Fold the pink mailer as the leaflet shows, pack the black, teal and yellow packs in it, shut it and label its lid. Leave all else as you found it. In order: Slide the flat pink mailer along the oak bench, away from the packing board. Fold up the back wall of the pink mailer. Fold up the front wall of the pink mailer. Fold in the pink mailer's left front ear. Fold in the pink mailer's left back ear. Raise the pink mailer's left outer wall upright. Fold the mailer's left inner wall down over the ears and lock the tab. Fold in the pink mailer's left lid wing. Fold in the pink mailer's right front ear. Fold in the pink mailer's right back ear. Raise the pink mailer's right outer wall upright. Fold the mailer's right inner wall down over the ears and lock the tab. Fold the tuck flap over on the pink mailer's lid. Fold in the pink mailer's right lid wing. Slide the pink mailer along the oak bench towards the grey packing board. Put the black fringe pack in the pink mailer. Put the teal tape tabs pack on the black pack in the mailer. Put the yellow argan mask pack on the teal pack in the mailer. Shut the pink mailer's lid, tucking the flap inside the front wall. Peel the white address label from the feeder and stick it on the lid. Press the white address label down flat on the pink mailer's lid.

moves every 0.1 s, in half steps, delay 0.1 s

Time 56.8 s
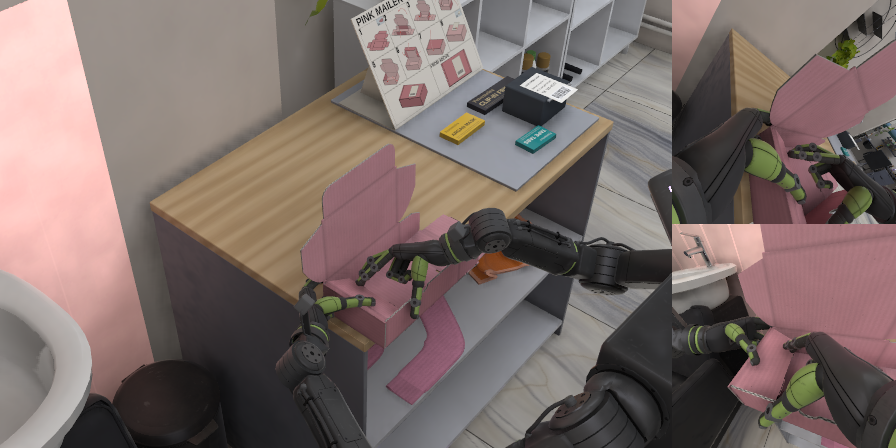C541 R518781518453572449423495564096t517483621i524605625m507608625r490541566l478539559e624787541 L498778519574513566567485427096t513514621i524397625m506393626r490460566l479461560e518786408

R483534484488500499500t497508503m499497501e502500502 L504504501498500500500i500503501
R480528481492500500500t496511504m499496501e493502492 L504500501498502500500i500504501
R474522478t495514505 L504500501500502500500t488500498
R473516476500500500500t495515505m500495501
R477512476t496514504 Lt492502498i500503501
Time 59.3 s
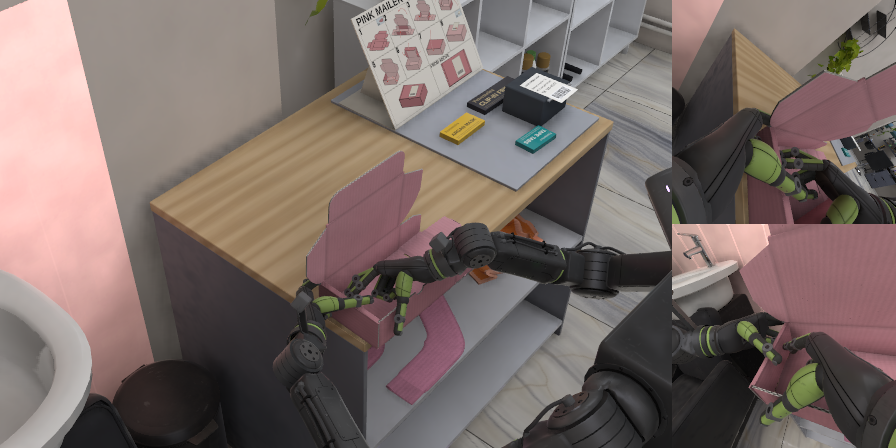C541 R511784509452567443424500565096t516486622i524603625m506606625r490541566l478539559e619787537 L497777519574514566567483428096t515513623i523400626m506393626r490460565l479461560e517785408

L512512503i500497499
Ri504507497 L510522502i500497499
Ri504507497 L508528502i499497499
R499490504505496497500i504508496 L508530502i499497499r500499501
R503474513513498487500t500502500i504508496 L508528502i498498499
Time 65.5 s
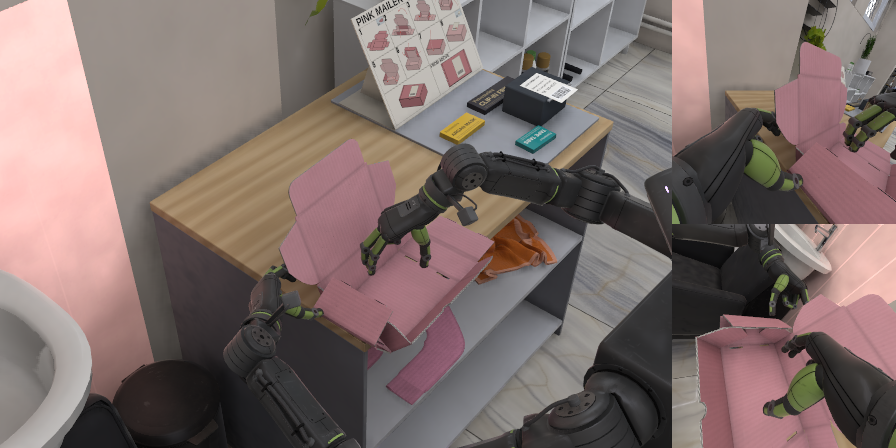C541 R522768526496600495401495484084t515498624i524596625m506596625r490541566l478539559e614752554 L479773511561556555552524418072t515497624i524409625m506410625r490460566l479461559e511775412

R591500467506526528500t500506500i500494500m500495500 L472470443491518521500m500501500
R587502466504526528500t500502500i500499500m500499500 L502470462489522524500t500495500i500504500m500504500
R576512472502528527500t500511500i500494500m500495500r500500499l500500499 L516468473489524524500t501490500i500505500m500505500r500500499
R562528479502528527500t500502500i500497500m500497500r500499500l501500500 L519468480489524524500t500497500i500503500m500503500r500499500
R533552497500526527500t500512500i500493500m500494500r500500499l501500499 L522470484490524526500t501488500i499507500m500506500r500500499l500500499
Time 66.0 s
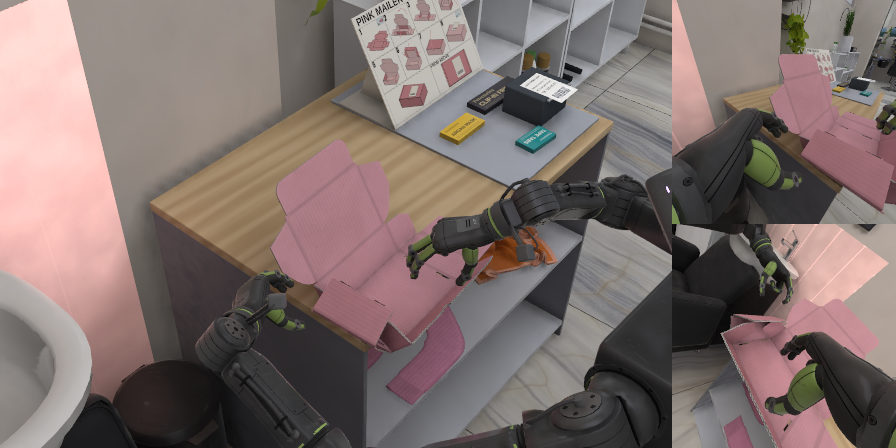C541 R542769519472596504404471506069t515506624i524589625m506590625r490541566l478539559e632763560 L474767498558571540533524409063t515492624i524414625m506414625r490460566l479461559e506766412

R508568512500522527500t500497500i500501500m501500500r500500501l500500501 L527472490490524526500t500502500i500499500m500499500r500500501l501500500
R500548510500514516500 L531474497492522527500i500498500m500499500
R502516502m500502500 L534478503494522525500l500500501
L537484510496524526500i500499500
L540486521496524526500
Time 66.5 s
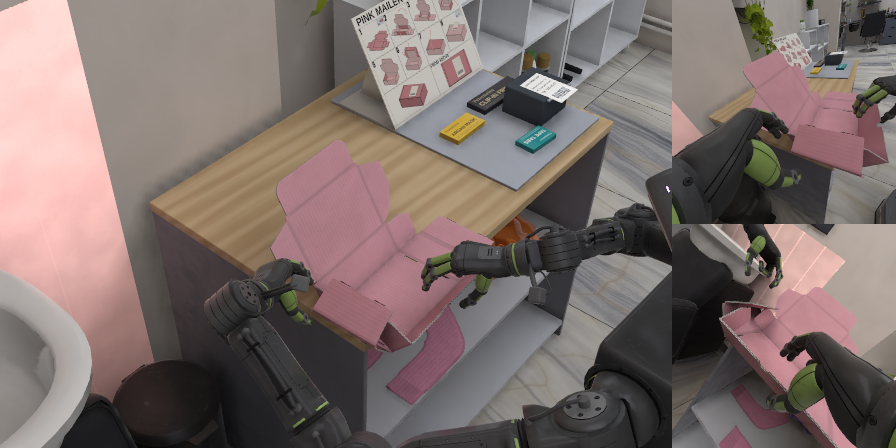C541 R545781519456589510413455521065t515507624i524587625m507587625r490540566l478539560e642777556 L481761496545587522507521403060t515490624i524415625m506415625r490460566l479461559e504759414

L543488528498524528500
L544490532500522527500
L544492532500522527500
R502498500 L546490533500524527500
L546490535500524527500
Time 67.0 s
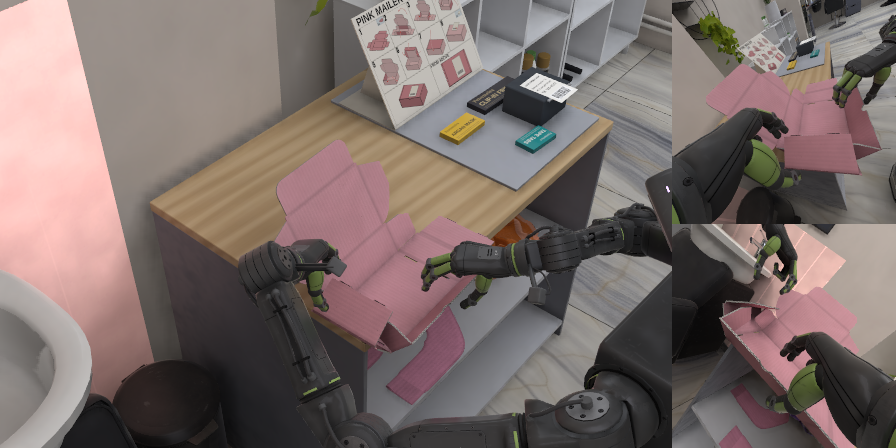C541 R545781519456589510413455521066t515507624i524587625m506588625r490540567l478539560e642777556 L492759504523597512478517404061t515491624i524415625m506415625r490460566l478461560e504756423

L546490535500522527500
L546490535500522527500
L546490533500522527500
L546490533500524527500
L546496535500522527500
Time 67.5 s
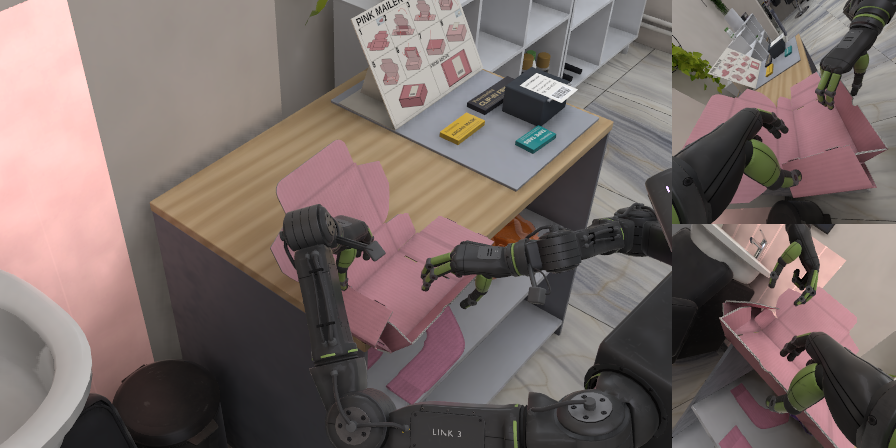C541 R545781519456589510413455521066t515507624i524587625m506588625r490540567l478539560e642777556 L502757512503600509456509411061t515491624i524415625m506415625r490460567l478461560e505753430

L543526536501520523500e507500524
L537560535504518519500e510526512
L527582528503514513500e512544503
L517590518502510509500
L507592506
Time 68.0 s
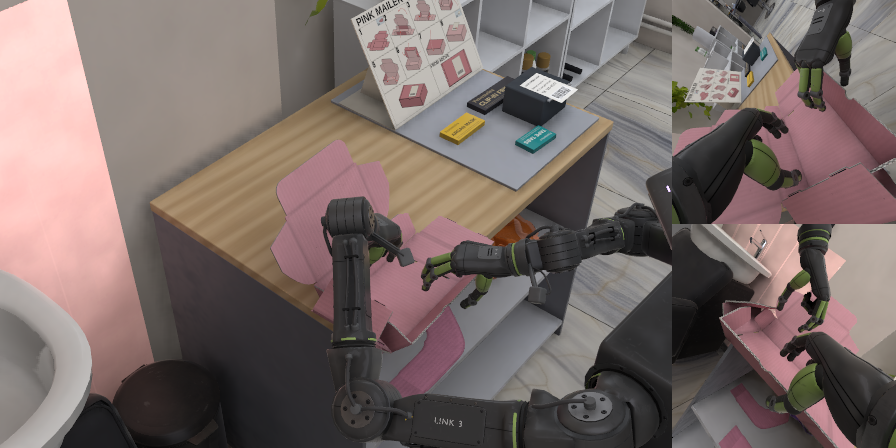C541 R545781520456589510413455521066t515507624i524587625m506588625r490540567l478539560e642777556 L511768522485598511440500420061t515491624i524415625m506415625r490460567l478461560e507757436

L502590498
L499578496
L498564498
L500548498
L501538496500500500500
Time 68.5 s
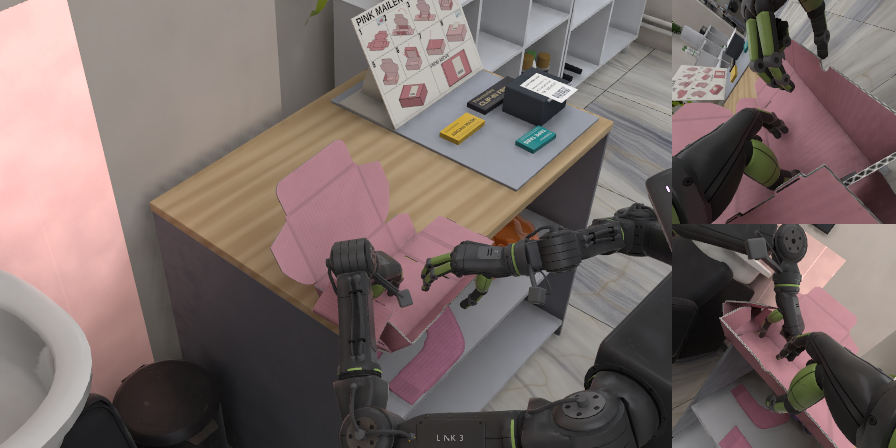C541 R545781519456589510413455521066t515507624i524587625m506588625r490540567l478539560e642777556 L512790522483598512438499421061t515491624i524415625m506415625r490460567l478461560e510768431

L498538498
L497538497i502497501
hold
Li503496501
hold
Li503495501
R495502503 Li504495501
hold
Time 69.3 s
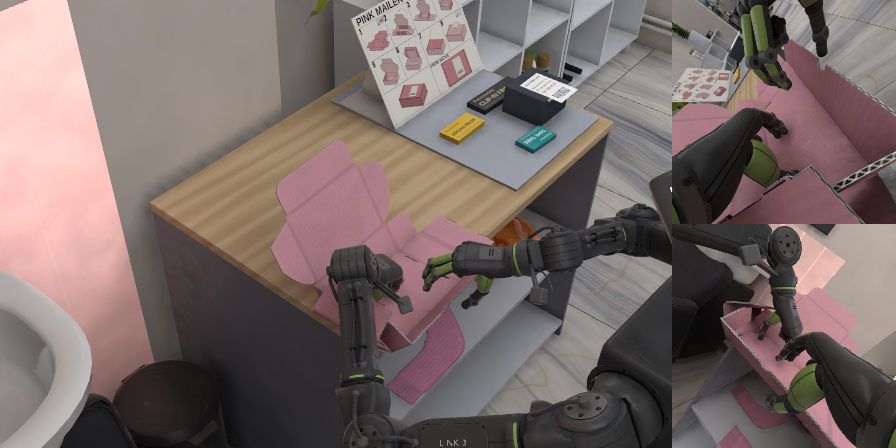C541 R546781519456589510413455521066t515507624i524587625m506588625r490540567l478539560e642777556 L512790522484597516438502421060t515491624i522417625m506415625r490460567l478461560e510770430

R495502503 Li504494501
Lt500501501
hold
Li504493500
R490498510495500495500 Lt500502500
R478492526487502487500
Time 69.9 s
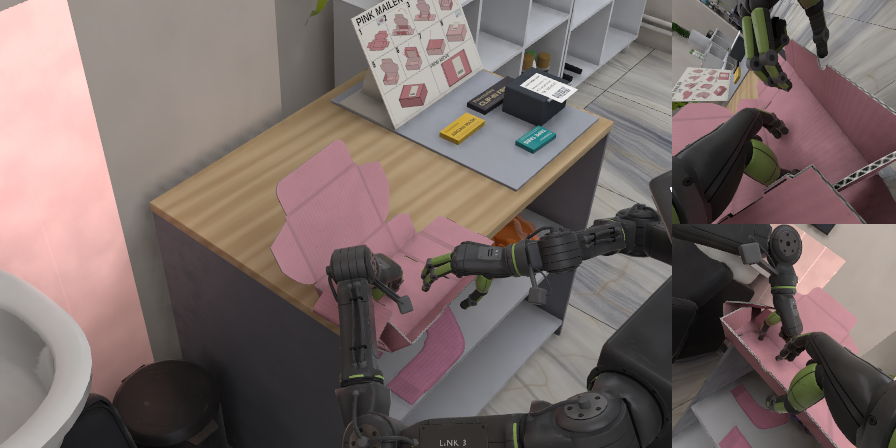C541 R545781519456589510413455521066t515507624i524587625m506588625r490540567l478539560e642777556 L512790522484597515439502421060t515491625i523416625m506415625r490460567l478461560e510770430

R470488534478506481500 Li504493501
R473492531474508478500 Lt500503500i504492501
R477496528472508477500
R479498528473508476500t499501500 Lt499503500
R484502525473510474500e473476502 Li505491500
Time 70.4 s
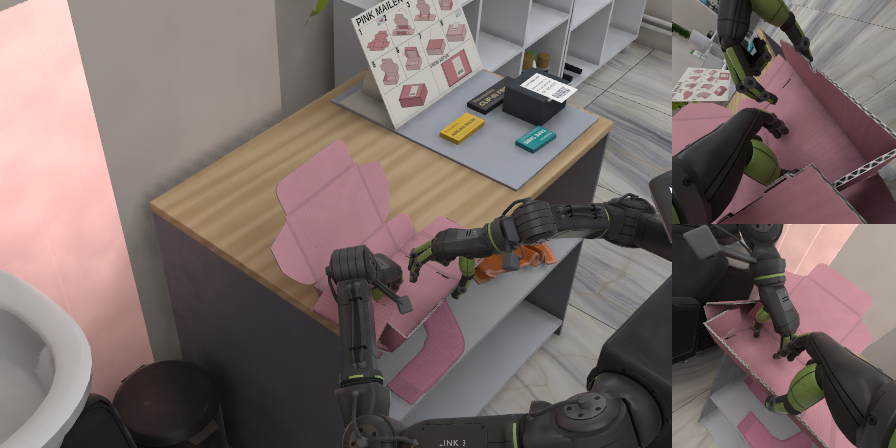C541 R540779525472596494409475532068t516505624i524587625m506588625r490540567l478539560e635771557 L512790522484597516439503421060t516491625i523416626m506415625r490460567l478461560e510770430

R490508518475510472500t498502500e473478500
R495512515477510472500e474482498 Lt499504500
R497514514477510472500t498503500 Li504490500
R497516514476510470500
R497518514476508470500t497503500
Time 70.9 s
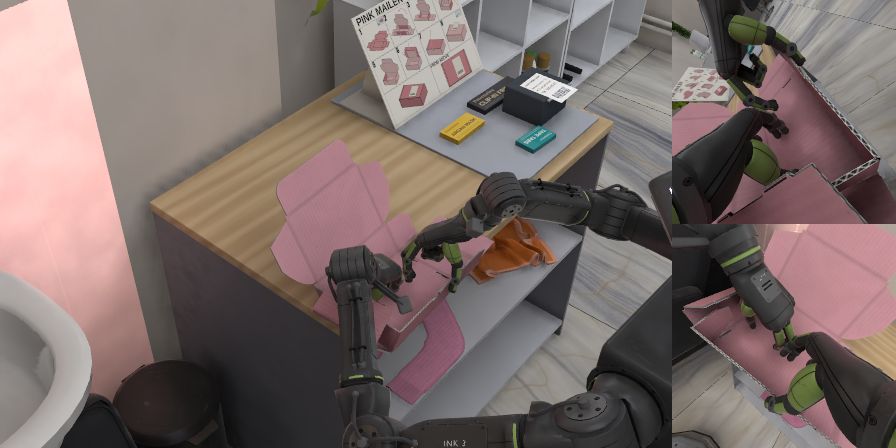C541 R539781528495596473410508543068t516505624i524587625m506588625r490540567l478539560e628766557 L512790522484597516439503421060t516491625i524416626m506415625r490460567l478461560e510770430

R497514512482506478500
Lt499504499i504490499
R499504506498502498500t497504500 Li504490499
hold
Lt500502500i504490500
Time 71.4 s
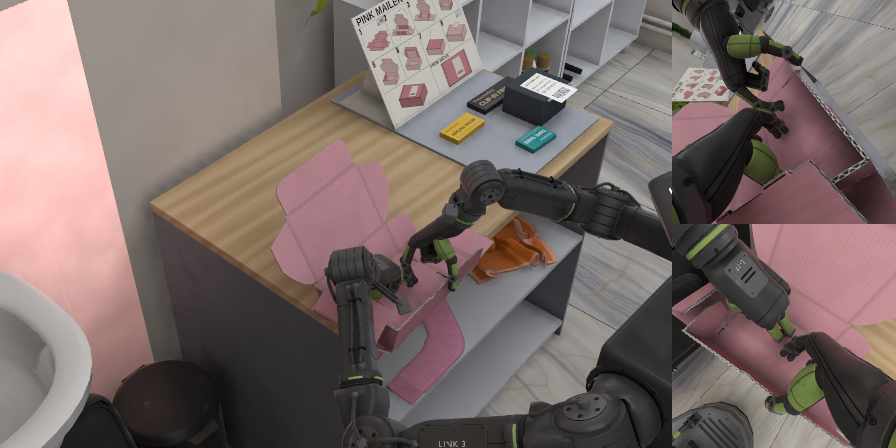C541 R539783529508591460415527545068t516505624i524587625m506588625r490540567l478539560e623764556 L512790522484597516439503421063t514493624i524415625m506415625r490460567l478461560e510770430

R499504504500498500500t497504500
R499512506
R499526506 Lt501500501
R501540506t497505500 L502530500
R499542506t498505501 L502520500
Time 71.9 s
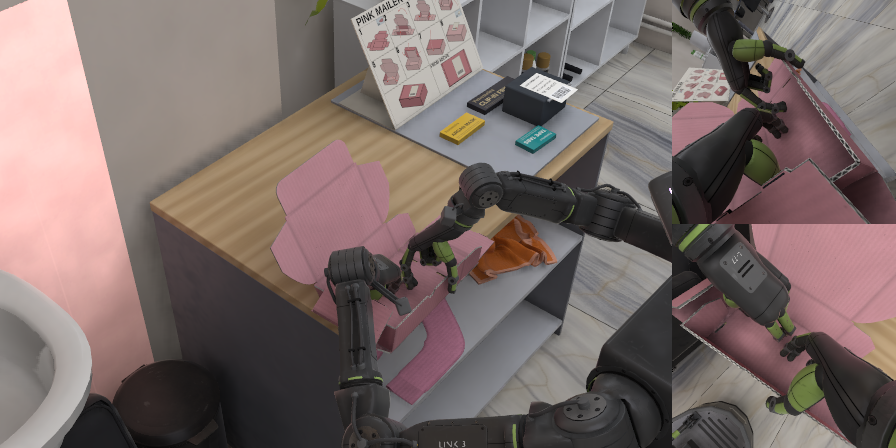C541 R539786530509591460415528545067t514506624i524587625m506588625r490540567l478539560e624765555 L511790522484597516439503421064t514494624i524414625m506415625r490460567l478461560e510770430

R499536504 L504490501491500502500t501499500
L508444502492496498500t501499500
R506528501m499506503 L509400506497494497500i500501500
R506528501t500506500m498507504 L509384504499494496500t500499500i497507500
Rm498509504 L502396498498490491500i496508500
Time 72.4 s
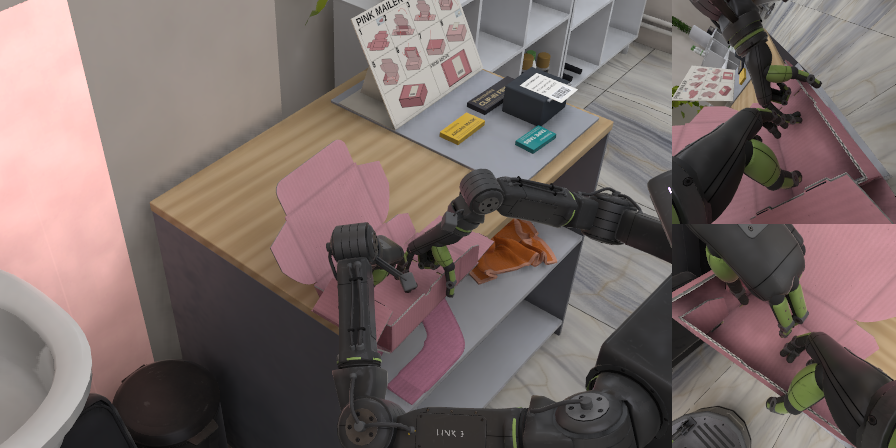C541 R538788530506592461414525545065t513505625i524587625m507582623r490540567l478539560e625767555 L513776522486598512441501419066t515492624i527407625m506415625r490460567l478461560e509764433

L490412492498484483500i498506500
Rm498511504 L479440483495480476500i499503500
Rt500505501m497512505 L471468475494476472500
Rm497513505 L465488474494474472500t500512500i500488500m500487500
Rm497515504 L463498473494476472500t500520498i500480499m500479500
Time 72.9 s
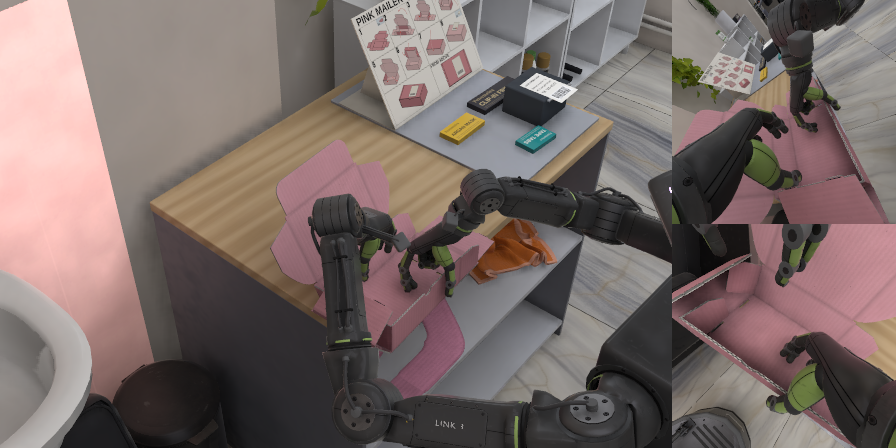C541 R538788530506592462414524545063t514507624i524587625m507582624r490540567l478539560e625767555 L509759518504600508457509410063t515492624i524414625m506415625r490460567l478461560e507755435

Rt500505500m497516504 L464500476494476470500t500518498e492500472
Rt501504500m497517504 L464502476494476470500m500490500
Rm496518504 L462502475494474472500m500497500
Rm496519503 L462504475494474472500t500501500i500499500
Rm496520503 L460506475494476472500
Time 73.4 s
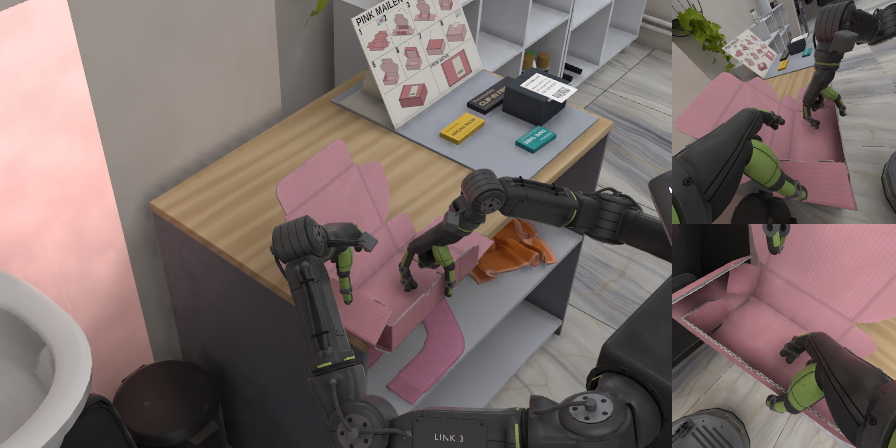C541 R538788530505592462414523545062t515508625i524587625m506582625r490540567l478539560e625767555 L501759510529596507482512402096t515512623i524395624m506394625r490460567l478461560e505756428

L462508477496476472500
Rt500502500m497521502 L460512479496476471500
Rm497522502 L461516481496476471500
Rm497523502 L461522483498476471500
Rt501501500m497524502 L461526483500476471500
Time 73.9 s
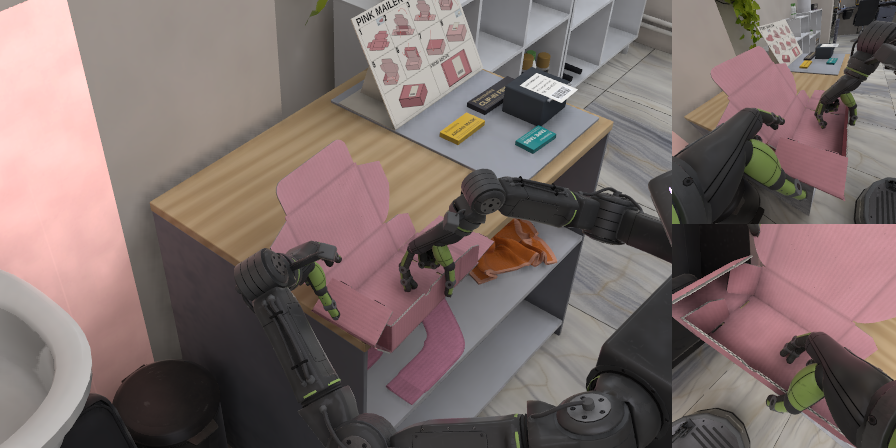C541 R538788530505592462414523545063t515508624i524587625m506582625r490540567l478539560e625767555 L491761504552585513508510401096t515512623i524394624m506394625r490460567l478461560e504759421

Rm496524501 L460532485501476469500
Rm496525501 L462534487503476470500
Rm496526501 L462538487503476470500
L462538486503476470500
Rt500501500m497527501 L464542486502476472500
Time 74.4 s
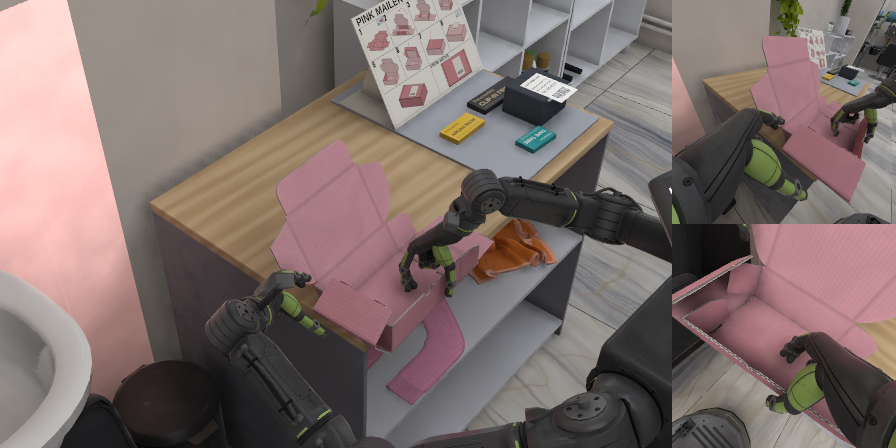C541 R538788530505592462414524545063t515507624i524587625m506583624r490540567l478539560e625767555 L481769499569567529533507406096t515512623i524394624m506394625r490460567l478461560e506765416

L466544488502474472500
Rm497528500 L472546496505474470500
Rt501501500 L480550508506474473500
Rm497528500 L493552533506474475500
Rm497528500 L507556563507474479500
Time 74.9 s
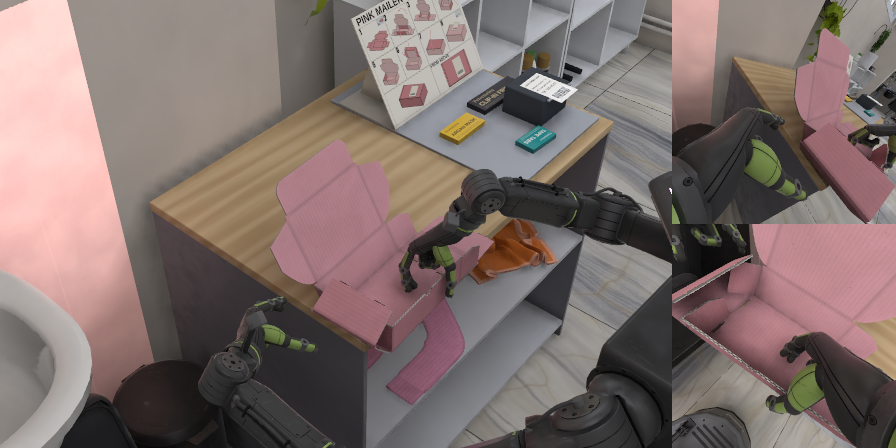C541 R539788530506592462414524545064t515506624i524587625m506584624r490540567l478539560e625767555 L475781499574546549555499417096t515512623i524394624m506394625r490460567l478461560e509773411

Rm497528500 L512546564505480485500
Rm497529500 L509524535
L500506510
Rt500501501
hold
L499502504500500500500
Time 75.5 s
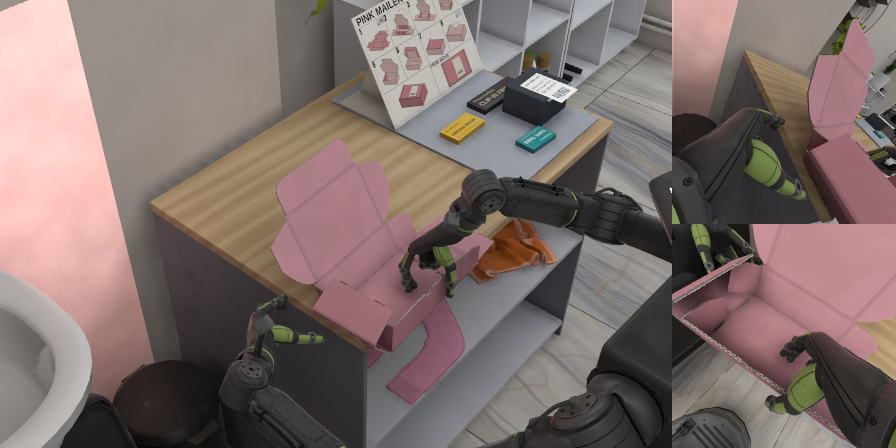C541 R539788530506592462414524545066t515505625i524587625m506585624r490540567l478539560e625767555 L476788508572538559564497423096t515512623i524394624m506394625r490460567l478461560e514780414

hold
Rt500503500
Ri500497500m500506502r500500499l501500499
Rt500509500i500495500m500498502r500500497l501500497
Rt500511500i500493500m500495501
Rt500507500i500497500m499499502r500500497l501500497
Rt500504500i500501500m499501502r500500497l500500497
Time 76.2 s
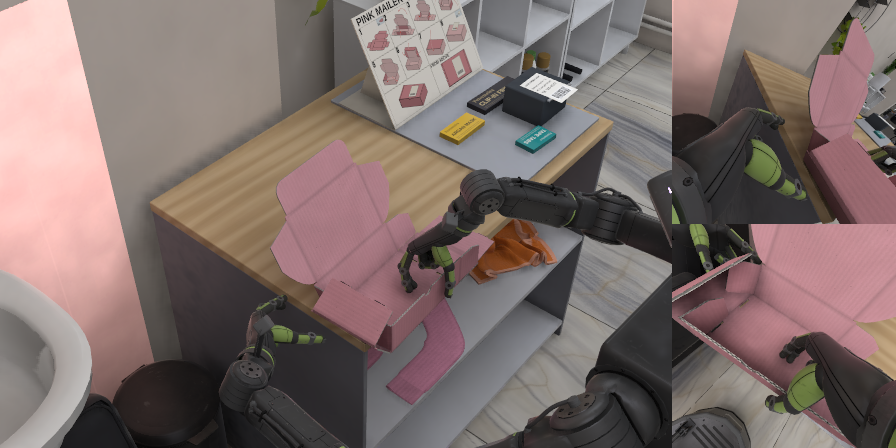C541 R538788530506592462414524545060t516507624i524582625m508581623r491540564l479539557e625767555 L476788508572537559564496423096t515512623i524394624m506394625r490460567l478461560e514781414

Rt499502500i500503500
Rt499501500i500503500m499502502r499500497l500501498
Rt499501501i500502500m499503503r499501499
Rt499501501l500500501
Ri500502500r500501502 L502498500
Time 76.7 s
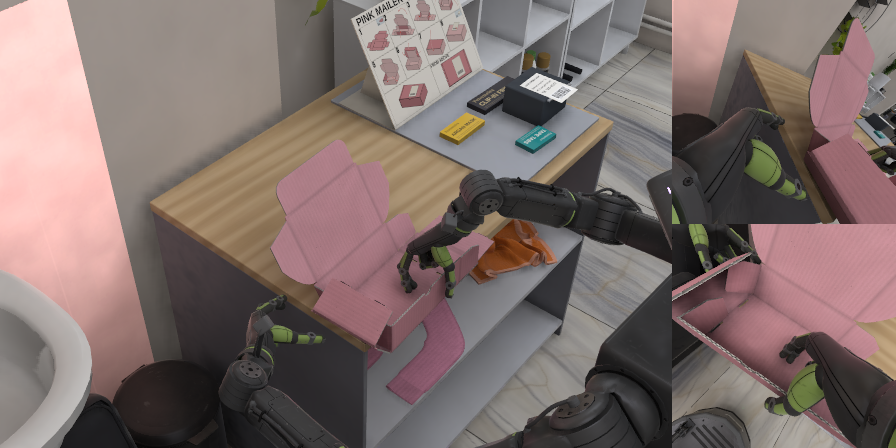C541 R538789530506592462414524545066t516502624i524584625m508581622r490541561l479540555e625767555 L476788508572537559564496423096t515512623i524394624m506394625r490460567l478461560e514781414

Rt500503500m499504503r500500502l500500502
Rr500500502l500500502
Rt499503500r500500502
hold
Rl501500501
hold
Rr500499501
hold
hold
Rl500500501
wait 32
L510486512
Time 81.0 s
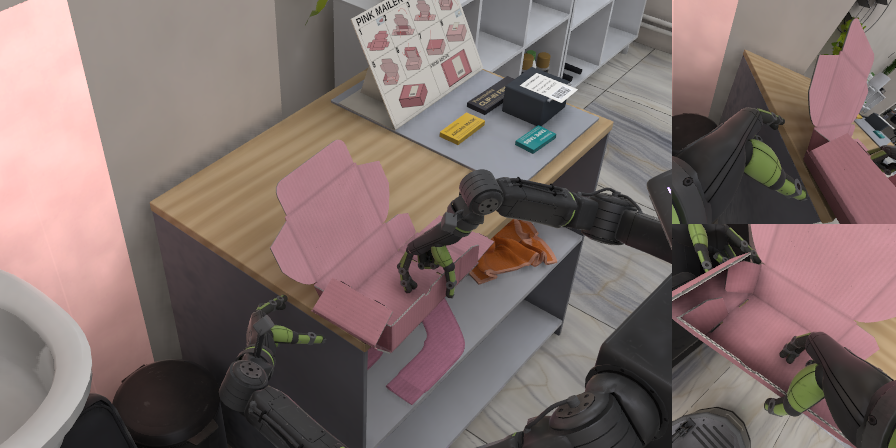C541 R538789531506592462414524545066t516502624i524585625m508581622r490540565l479540559e625767555 L476788508572537559564496423096t515512623i524394624m506394625r490460567l478461560e514781414

L518472522502502502500
L522464529505506505500e495490511
L525464528509510506500
L531470519509508506500
L538476506509502504500
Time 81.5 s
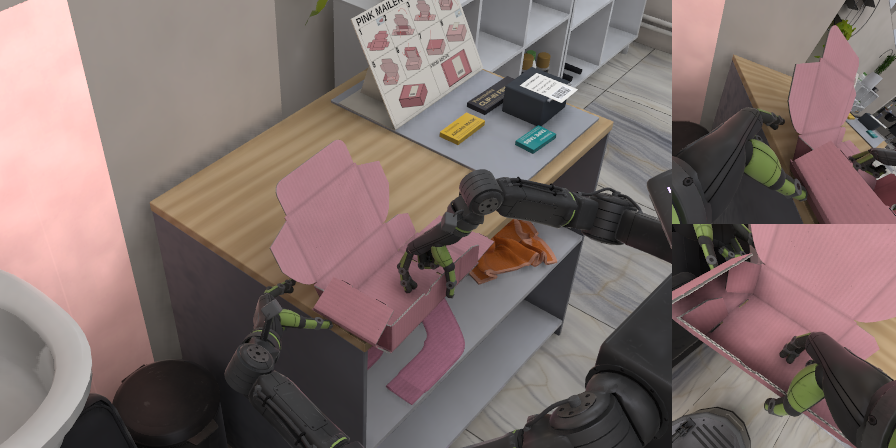C541 R538789531506592462414524545066t516502624i524585625m508581622r490540565l479540559e625767555 L480782513573538557561501421096t514512623i524394624m506394625r490460567l478461560e513779416

L540484495510496502500
L539490488508494500500t502500500
L540496486505492497500
L538498484502490492500
L534496487499490485500t502500500
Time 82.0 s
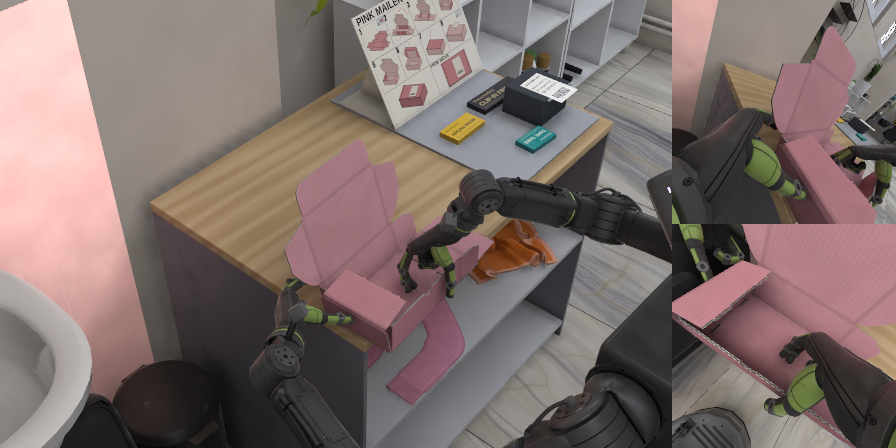C541 R538789531506592462414524545066t516502624i524585625m508581622r490540565l479540559e625767555 L490778512571534562563508423096t514512623i524394624m506394625r490460567l478461560e517785408

L528494494496492479500
L518492502494494472500
L514494511493494468500i500501500
L518498522496496472500
L525504528498496481500
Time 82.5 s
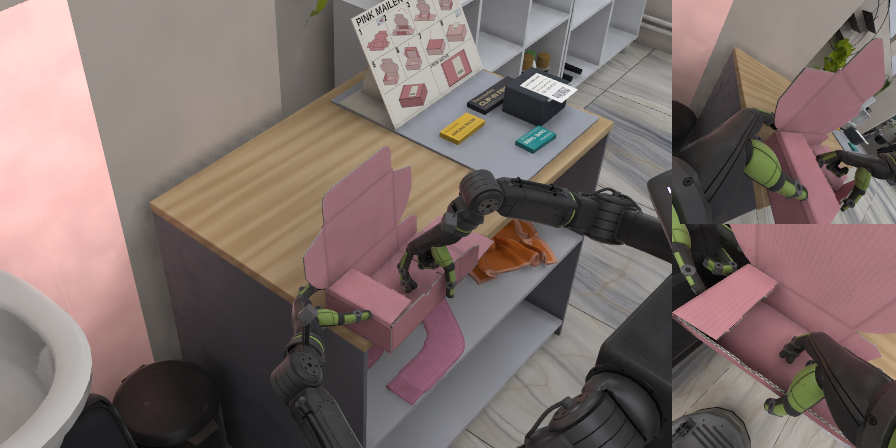C541 R538789531506592462414524545066t516502624i524585625m508581622r490540565l479540559e625767555 L496776511572521566569491428096t516513623i524394624m506394625r490460567l478461560e519787402

L522514523500498490500t499499499
L517524516t499498500
L508518510t499499500
L505512505500500500500t496500501
Lt494500500r500499500
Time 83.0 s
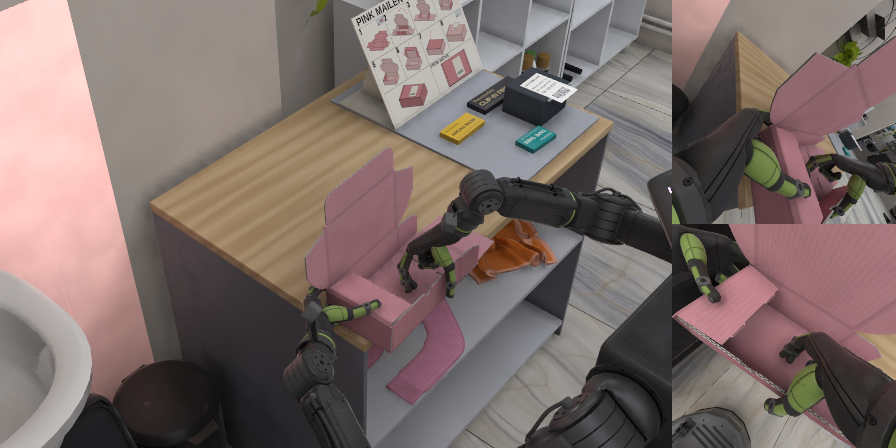C541 R538789530506592462414524545066t516502624i524585625m508581622r490540565l479540559e625767555 L500778516572514568569484429096t521511623i524394624m506394625r490460566l478461560e520789404

Li500501500
Lt492497500i500502501
Lt491497500i499503501
Lt490497500i499504501
Lt490496500i499505501
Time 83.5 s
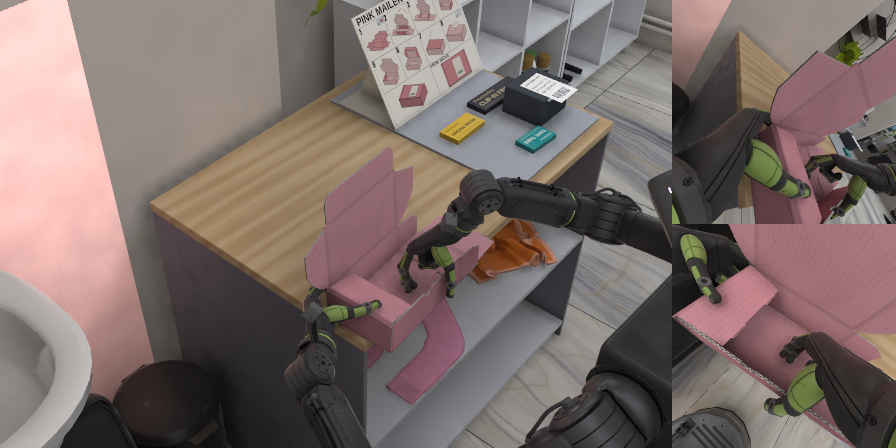C541 R538789530506592462414524545066t516502624i524585625m508581622r490540565l479540559e625767555 L500778516572514568569484430096t520511623i524395624m506394625r490460566l478461560e521789404

Lt489496500i500504501
Lt489496500i500505502
Lt488497500i500505502
Lt488496500i500503501
Lt487496500r500501500
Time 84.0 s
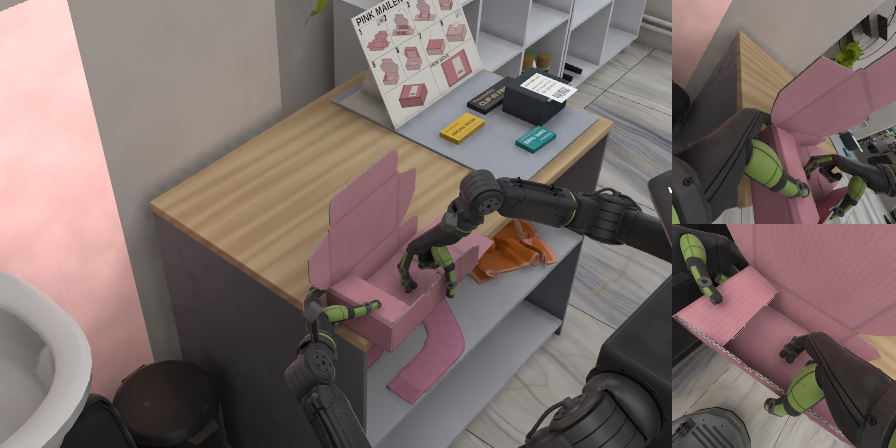C541 R538789530506592462414524545066t516502624i524585625m508581622r490540565l479540559e625767555 L500778516572514568569483430096t519511623i523402627m506394625r490459566l478461560e520789403

Lt487496499i501499499
Li501498499
Lt487495499i501497499
Li500499500r500500499
Lt489496500i500501501
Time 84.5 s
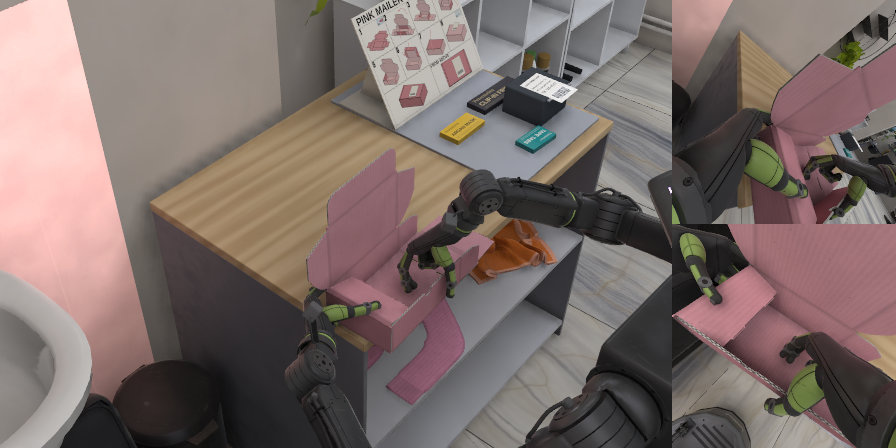C541 R538789530506592462414524545066t516502624i524585625m508581622r490540565l479540559e625767555 L500778516572514568570483430096t517510623i524401626m506394625r490460567l478461560e520789403

Li500501500
Lr500500499
Lt490495500i500501500
Lt492495500i500498499r500500499
Lt490494500i500496499
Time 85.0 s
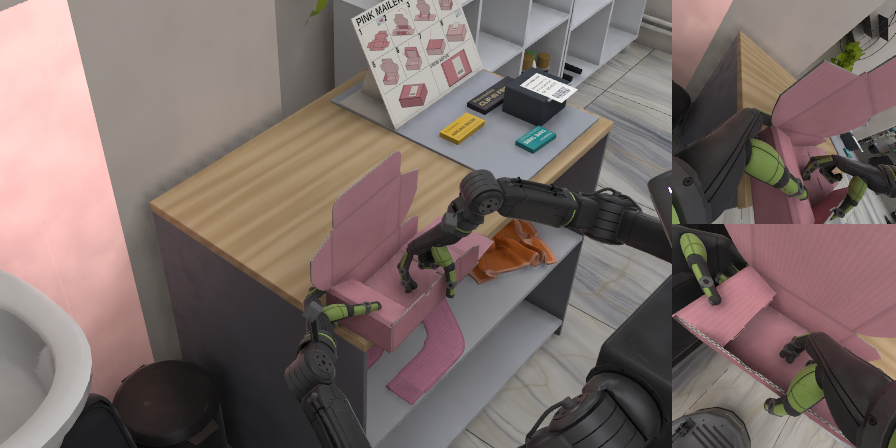C541 R538789530506592462414524545066t516502624i524585625m508581622r490540565l479540559e625767555 L500778516572514568570483430096t516512622i524401626m506394625r490460566l478461560e520789403

Lt495495501i500495498
Lt493495500i500495498
Lt499496501i500495498
R506520499 L503504505t496496500i500495498
R506512499 L503502505i500494498
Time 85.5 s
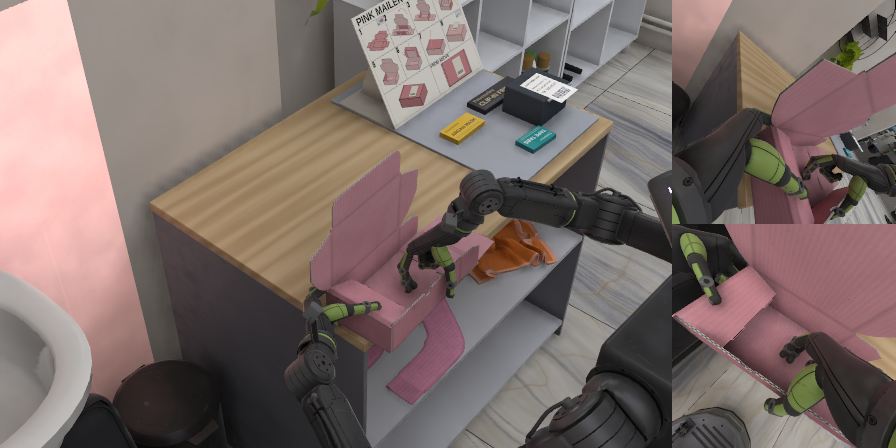C541 R538789530506592462414524545066t516502624i524585625m508581622r490540565l479540559e625767555 L500778516572514568570484430096t517511622i524398626m506394625r490460566l478461560e521789403

R504508501497502493500 L501500506502504500500t500497501i500494498
R498510502 L496500509t495497500i500494498
R493510505497502497500t500501500 L491500512502506500500t496497501r500500501
R493510505497504497500 L489500514t494497500
R493510503 L492500508t500498500i500501500
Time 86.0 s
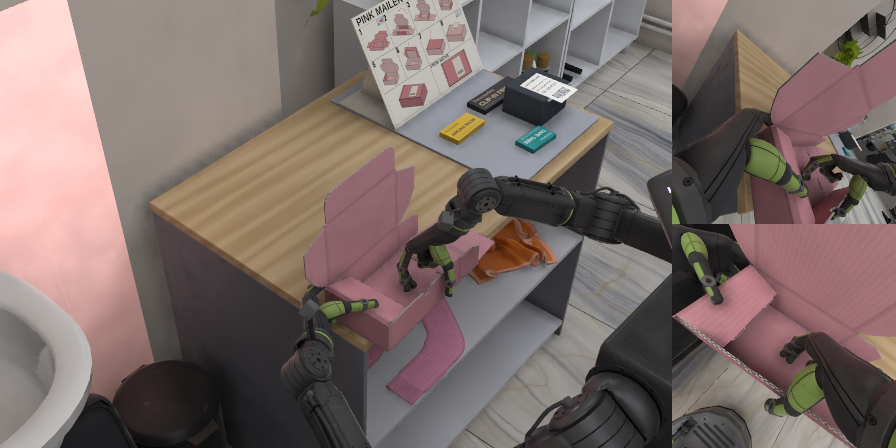C541 R537788531507592461415526547067t515502624i524586625m507581623r490540565l479540559e624767555 L499778517573514566568484428096t517510623i524391623m506394625r490460565l478461560e520789406

L497500503502502502500
Lt495498500i500502501
Lt496498500
Li500503501
R498502498503504507500t500500501i500503501m499507503 L502504502t495498500
